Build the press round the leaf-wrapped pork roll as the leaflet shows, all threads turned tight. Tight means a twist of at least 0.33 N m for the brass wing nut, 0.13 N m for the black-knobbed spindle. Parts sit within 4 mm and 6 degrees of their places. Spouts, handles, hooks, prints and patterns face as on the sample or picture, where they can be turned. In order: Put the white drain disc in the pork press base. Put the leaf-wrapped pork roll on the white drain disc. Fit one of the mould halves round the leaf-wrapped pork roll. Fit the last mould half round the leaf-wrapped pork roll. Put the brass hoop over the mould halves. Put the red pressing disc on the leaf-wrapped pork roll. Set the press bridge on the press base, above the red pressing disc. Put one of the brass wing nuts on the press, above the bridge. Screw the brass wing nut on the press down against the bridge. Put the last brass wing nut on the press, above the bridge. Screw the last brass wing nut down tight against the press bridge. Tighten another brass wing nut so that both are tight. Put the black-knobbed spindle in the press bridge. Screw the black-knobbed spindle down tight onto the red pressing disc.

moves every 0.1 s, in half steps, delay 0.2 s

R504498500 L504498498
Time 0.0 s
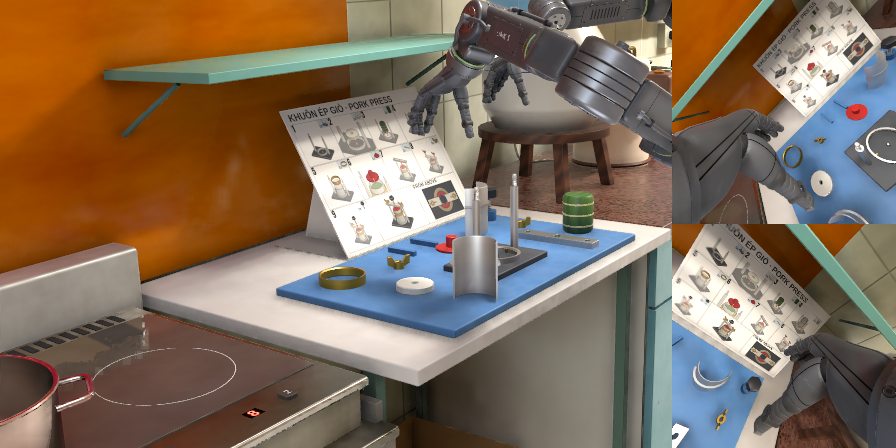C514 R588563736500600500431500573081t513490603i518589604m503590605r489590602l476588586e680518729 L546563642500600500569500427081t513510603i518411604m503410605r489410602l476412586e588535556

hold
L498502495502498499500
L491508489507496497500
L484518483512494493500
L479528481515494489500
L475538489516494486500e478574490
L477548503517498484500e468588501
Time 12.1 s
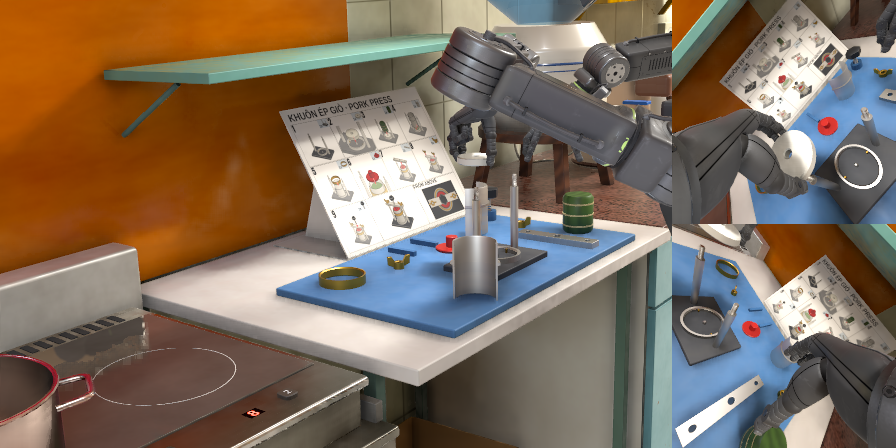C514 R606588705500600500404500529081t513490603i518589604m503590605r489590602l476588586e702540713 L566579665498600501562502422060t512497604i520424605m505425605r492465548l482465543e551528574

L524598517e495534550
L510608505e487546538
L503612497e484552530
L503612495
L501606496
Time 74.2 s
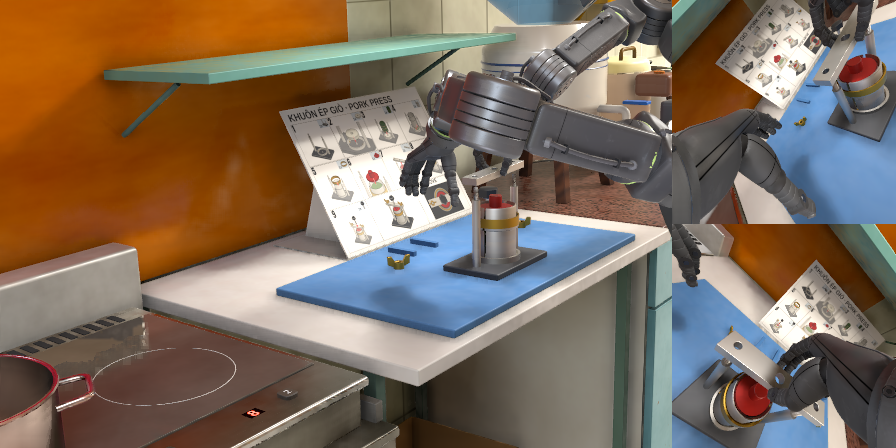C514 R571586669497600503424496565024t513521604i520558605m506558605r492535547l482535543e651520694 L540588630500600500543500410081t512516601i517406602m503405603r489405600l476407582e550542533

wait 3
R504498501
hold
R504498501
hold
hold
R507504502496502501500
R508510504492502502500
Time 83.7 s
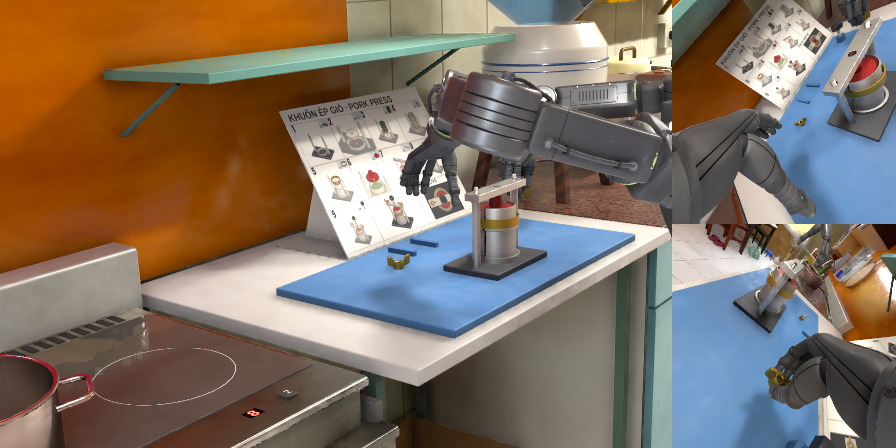C514 R593607724496600497431495428013t513525604i520551605m505550605r491533550l482533545e677561719 L540588630500600500543500410081t512516601i517406602m503405603r489405600l476407582e550542533

R475430395498482501500t500511497r500501498l500501499
R477430394498482501500
R476432392500480500500
R477432394500480500500
R475442397498482501500e455470485
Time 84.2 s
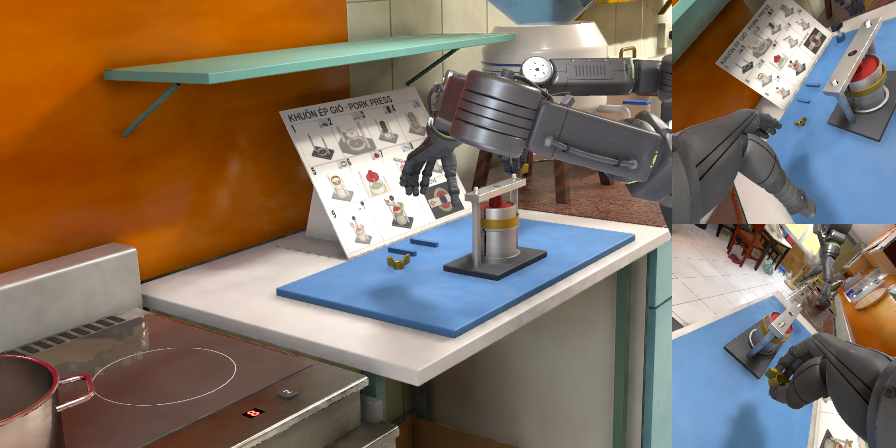C514 R587591701497600496443495418013t513525604i520551605m505550605r492534548l482534544e673553717 L540588630500600500543500410081t512516601i517406602m503405603r489405600l476407582e550541533

R478458404498484501500t501512497r500501499l500501499e457474484
R485488427498488501500e465486488
R492512454498492501500
R498518480
hold
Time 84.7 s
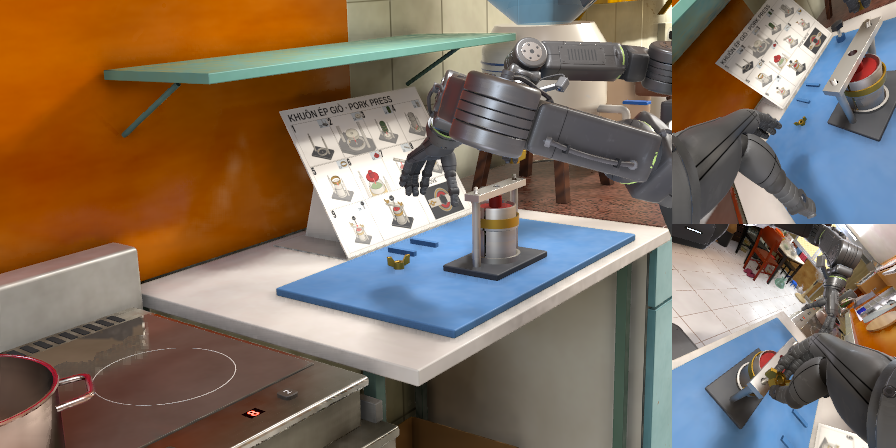C514 R582584682497600496452495412013t513525604i520551605m505550605r492535547l481535543e665548714 L540588630500600500543500410081t512516601i517406602m503405603r489405600l476407582e550542533

hold
R504500499
hold
hold
hold
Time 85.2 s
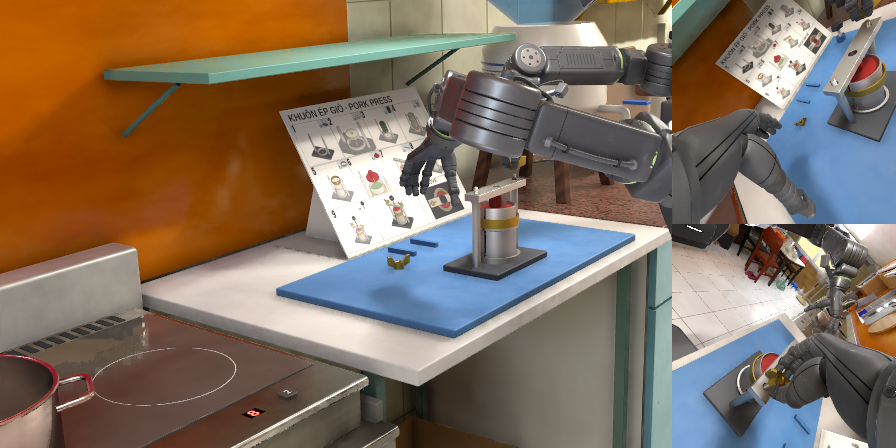C514 R582586682497600495453494412013t513525604i520551605m505550605r492535547l481535543e665549715 L540588630500600500543500410081t512516601i517406602m503405603r489405600l476407582e550542533

hold
hold
R503500501
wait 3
R502504499504506501500
R502508499506512500500
R504512499
R504512499502506499500
R502514499
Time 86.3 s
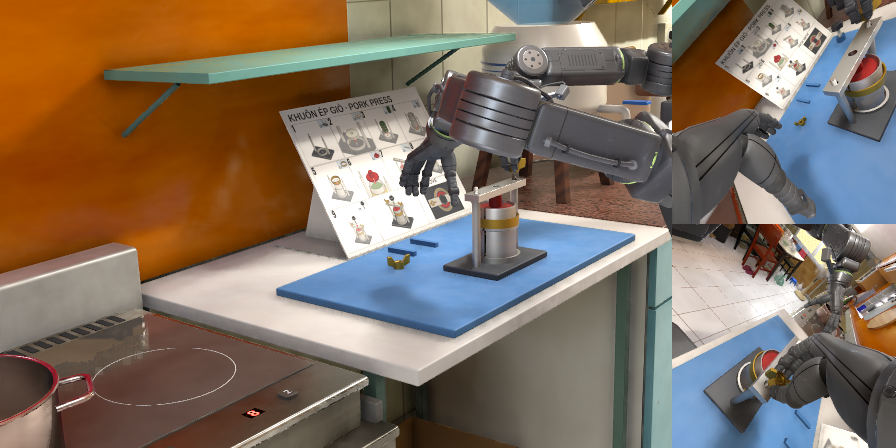C514 R582587682497600498448497414013t513525604i520551605m505550605r492535547l481535543e666549715 L540588630500600500543500410081t512516601i517406602m503405603r489405600l476407582e550542533

R502514499
R502510499
hold
hold
hold
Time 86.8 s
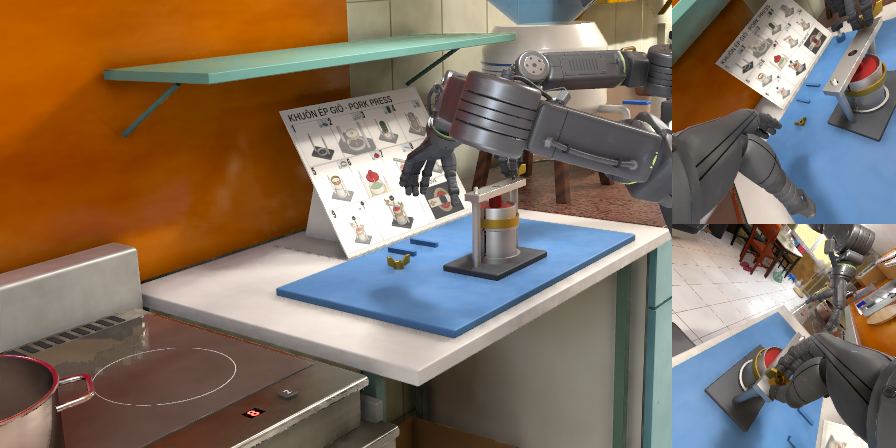C514 R582589682497600498448497415013t513525604i520551605m505550605r492535547l481535543e666550715 L540588630500600500543500410081t512516601i517406602m503405603r489405600l476407582e550542533

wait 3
Rt501506499i500497500m500497499
Rt500499500i500499500m500499500
Ri500501500m500501500
Rt500498500i500502500m500502500
Rt500498500i500503500m500502500
Rt500497500i500503500m500503500
Rt500492500i499509500m500512500r500499503l500499503
Rt500487500i500513500m500516500
Rt500487500i500514500m500515500r500499506l501499505
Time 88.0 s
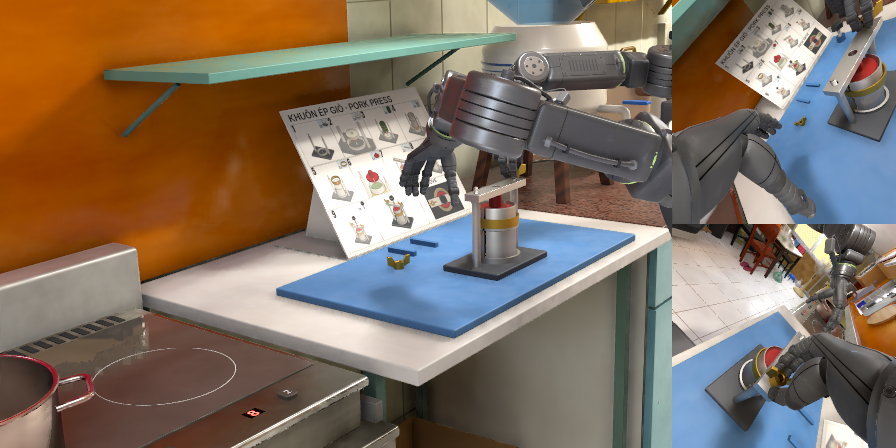C514 R582590682498600498448497415023t513520604i520556605m505556605r492535548l481535543e666550715 L540589630500600500543500410081t512516601i517406602m503405603r489405600l476407582e550542533

Rt500492500
Rl500500502
Rt500499500r500500502l500500501
Rr500500502l500500501
hold
R505496488502500499500l500500501
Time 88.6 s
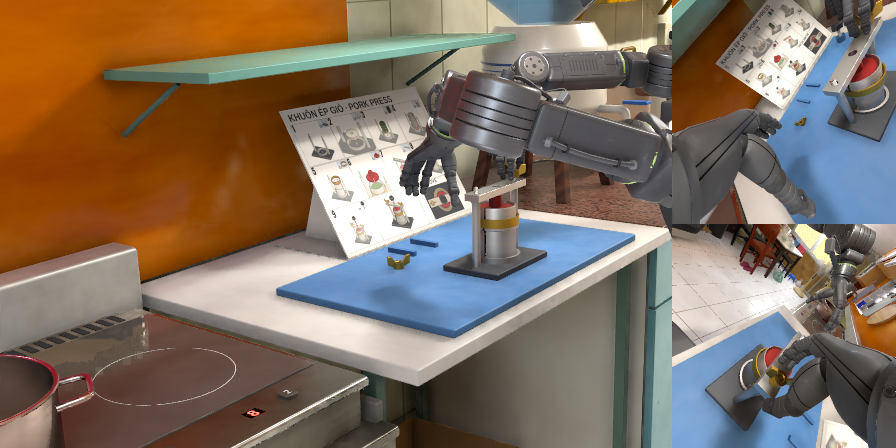C514 R582590682498600498448497415050t512508604i520570605m505570606r492534555l482534549e666550715 L540588630500600500543500410081t512516601i517406602m503405603r489405600l476407582e550542533

R509490470503500497500
R509486457503500495500
R509490455
R504496459e489484493
R496498461500500500500
R485498465
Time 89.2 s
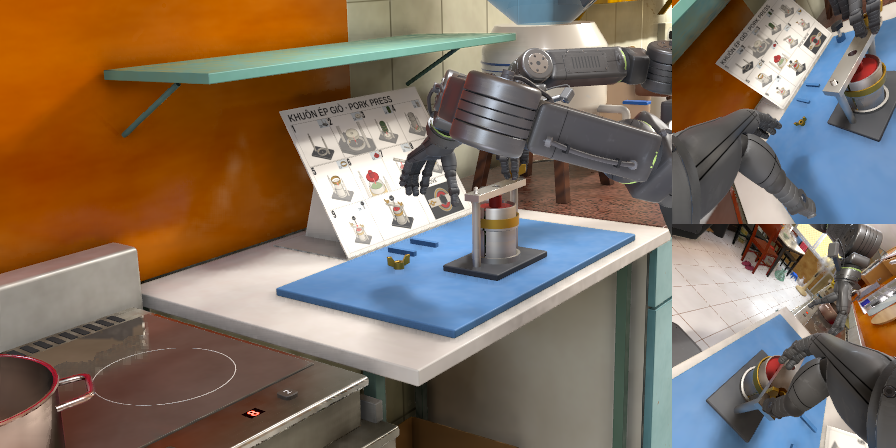C514 R583588674500600500448500415051t511506604i520570605m505570606r492534555l482534549e664547714 L540588630500600500543500410081t512516601i517406602m503405603r489405600l476407582e550542533

R476498470t502503500
R470500478t503505500
R467500490
R465500503t501507500
R466498513t500507500
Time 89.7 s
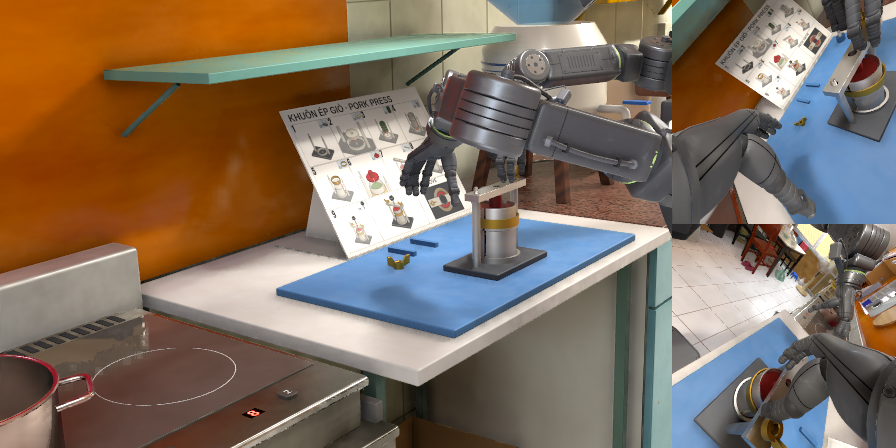C514 R578588669500600500448500415054t513504604i520570605m505570606r492534555l482534549e658546711 L540588630500600500543500410081t512516601i517406602m503405603r489405600l476407582e550541533

R474498523t498507500
R483500531
R495500535t496502500
R504500539t496500500
R516500537t496498500e517500507
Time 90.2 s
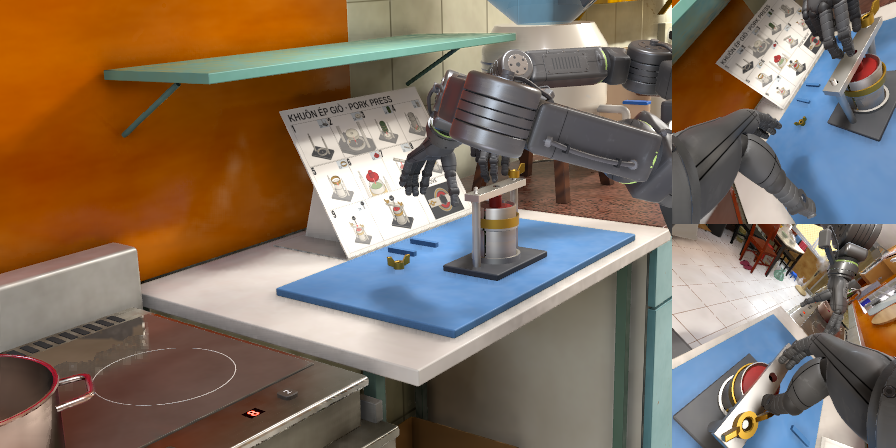C514 R572588673500600499447500415045t515512604i520570605m505570606r492534555l482534549e654548710 L540588629500600500543500410081t512516601i517406602m503405603r489405600l476407582e550541533

R525500532t497496500
R533500523t497495500
R538500513t498494500
R540500502t500494500
R539500492t501494500
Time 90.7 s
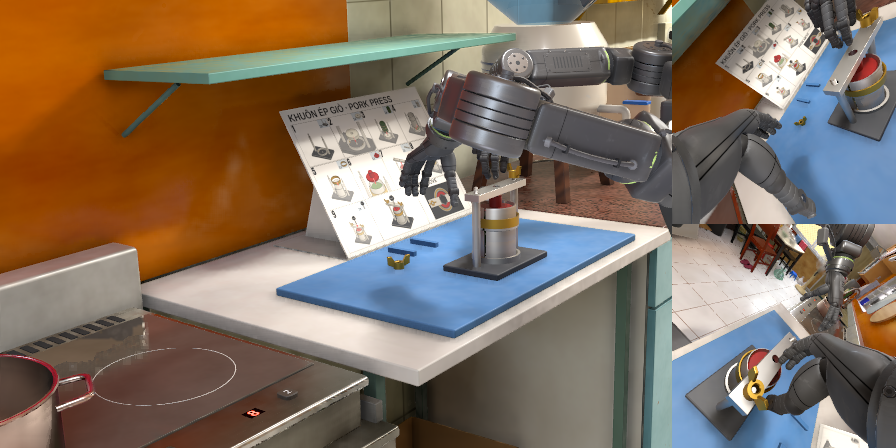C514 R575588680500600500447500415046t510512604i520570605m505570606r492534555l482534549e660548713 L540589630500600500543500410081t512516601i517406602m503405603r489405600l476407582e550541533

R534500481t502494500
R527500472t503495500
R519498467t504496500
R509498462t505497501
R496498461t506499501e482488491
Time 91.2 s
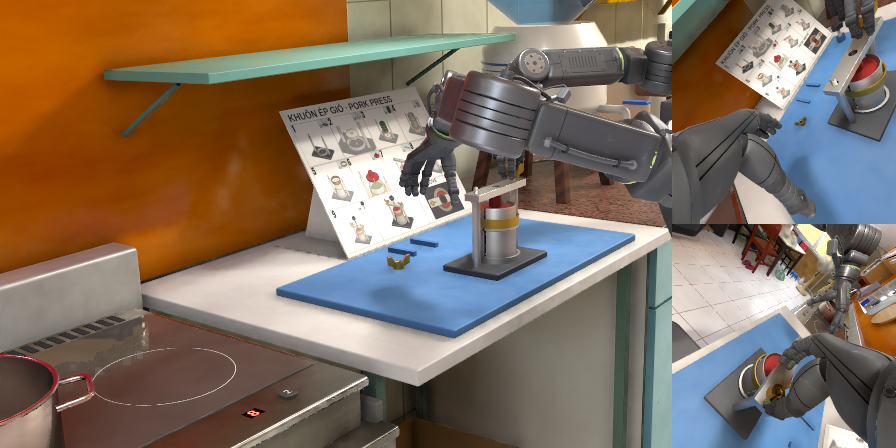C514 R582589677500600500448500415051t508507604i520570605m505570606r492534555l482534549e665548714 L540589630500600500543500410081t512516601i517406602m503405603r489405600l476407582e550541533

R486498464t507501501
R476500470t507504500
R470500478t506506500
R465500488t504508500
R465498501t502509500
